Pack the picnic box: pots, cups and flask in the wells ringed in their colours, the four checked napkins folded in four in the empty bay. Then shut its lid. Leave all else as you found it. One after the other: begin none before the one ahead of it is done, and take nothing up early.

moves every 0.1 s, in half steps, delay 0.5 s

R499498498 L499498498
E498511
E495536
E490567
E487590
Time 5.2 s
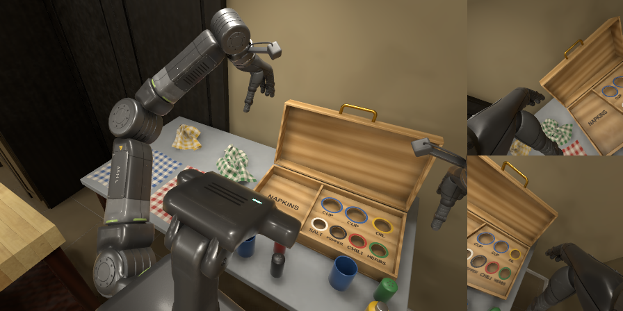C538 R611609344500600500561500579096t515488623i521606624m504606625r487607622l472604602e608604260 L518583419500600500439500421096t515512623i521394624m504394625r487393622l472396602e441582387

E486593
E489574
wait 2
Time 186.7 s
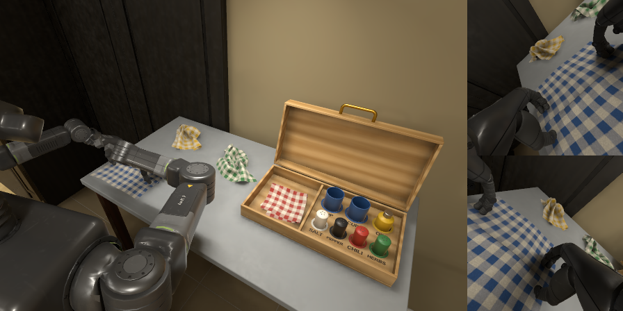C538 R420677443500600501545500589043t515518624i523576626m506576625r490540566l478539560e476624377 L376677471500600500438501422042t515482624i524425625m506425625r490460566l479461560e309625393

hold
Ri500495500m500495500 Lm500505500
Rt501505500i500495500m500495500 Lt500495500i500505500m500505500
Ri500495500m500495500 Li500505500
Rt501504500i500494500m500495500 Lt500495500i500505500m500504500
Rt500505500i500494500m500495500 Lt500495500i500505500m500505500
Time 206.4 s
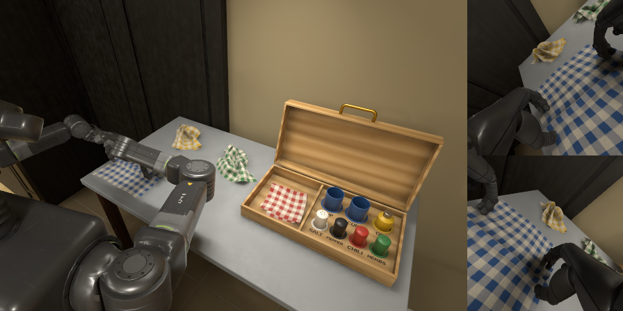C538 R420673444500600500544500590035t515521624i524570625m506572625r490541566l479539560e476622377 L377673472500600500438500421038t515482625i524430625m506427626r490460566l478461560e310624394

Rt500506499i500497500m500496500r500500499l500500499 Lt500496499i500502500m500502500r500500499l500500499
Rt500498501i500502501m500501501r500500501l500500501 Lt500501500i500499500m500499500r500500501l500501500
R502500498 L502500498m500499500l500501500
R502504498 L502504498l500500501
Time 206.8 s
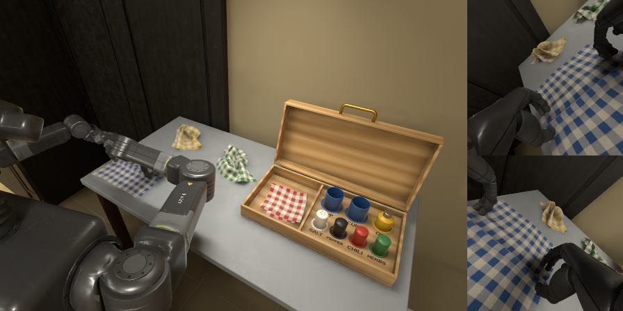C538 R420673444500600500544500590030t515524624i524569625m506569625r490541566l479539560e476622377 L377673472500600500438500421030t515477625i524432625m506431625r490460566l478461560e310624394

R502508498t500499500 L502508498
R502510498 L502508498l500499500
R502510498 L502508498
R502508498 L502508498
R500508498 L502508498
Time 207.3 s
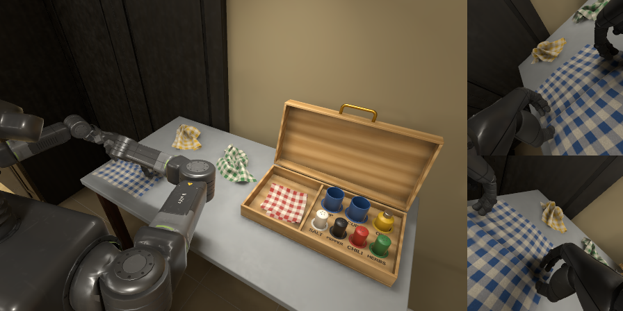C538 R420674444500600500544500590027t515526625i523568626m506568625r490540566l478539559e476622377 L377674472500600500438500421027t515474624i524432625m506432625r490460566l479462560e310624394

R500508498 L502508498
R502506498
hold
R502506498 L500504498
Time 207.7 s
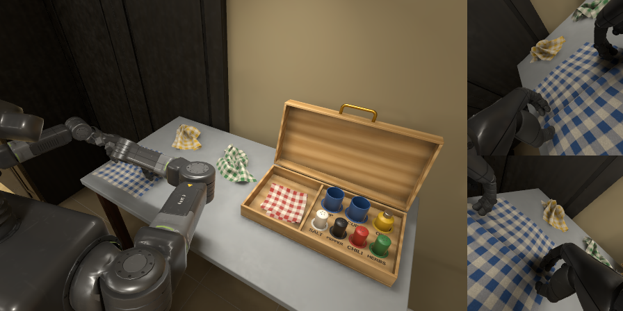C538 R420676444500600500544500590028t515525624i523568626m506568625r490540566l478539560e476623377 L377676472500600500438500421028t515475624i524432625m506432625r490460566l479461560e310625394

Lm500499500
Ri501500500
Rt500503500i501496500m500497500 Lt500498500i500502500m500503500
Rt500505500i500494500m500495500 Lt500496500i500504500m500504500
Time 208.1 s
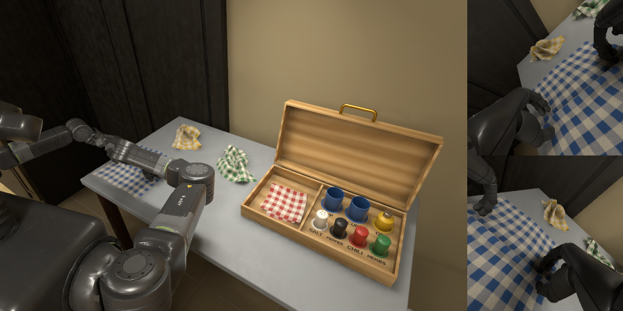C538 R420677444500600501544500590028t515526624i523568626m506568625r490540566l478539560e476624377 L377677472500600500438500421028t515475624i524432625m506432625r490460566l479461560e311625394

Rm500495500 Li500504500m500504500
Rt500505500i500494500m500495500 Lt500496500i500504500m500504500
Rt500504500i500494500m500495500 Lt500496500i500504500m500504500
Rt500504500i500494500m500495500 Li500504500m500504500
Rt500504500i500494500m500495500 Lt500496500i500504500m500505500
Rt500504500i500494500m500495500 Lt500496500i500504500m500504500
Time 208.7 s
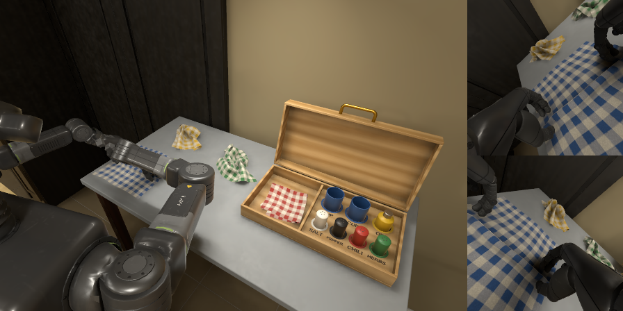C538 R420677444500600500544500590021t515528624i524564626m506565625r490540566l478539560e476624377 L377677472500600500438500421023t515473624i524434625m506435625r490460566l479461560e311625394

Rt500504500i500494500m500495500 Lt500496500i500505500m500505500
Rt500505500i500494499m500495500 Lt500496500i500505500m500505500
Rt500505500i500494499m500495500 Lt500495500i500505500m500505500
Rt501506500m500495500 Lt500494500i500505500m500505500
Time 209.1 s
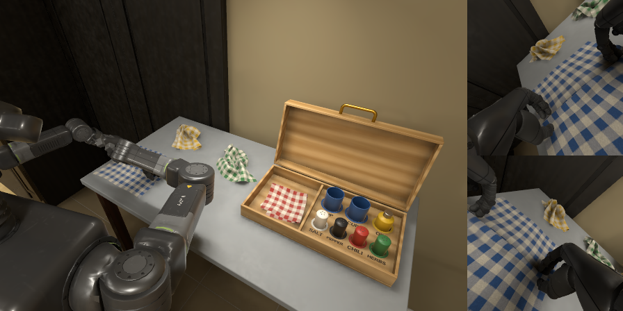C538 R420677444500600500544500590010t515533624i524557626m506559625r490540566l478539560e475624377 L377677472500600500438500421015t515470624i524439625m506440625r490460566l479461560e311625394

Rt501502500m500494500 Lt500494500i500505500m500505500
Rt501507498i498497499m500497498 Lt500493500i500505500m500505500
Rt502515495i497493497m499494496r500500497l501500498 Lt500492500i500505499m500505500
Rt502521492i497491496m499492495 Lt500491499
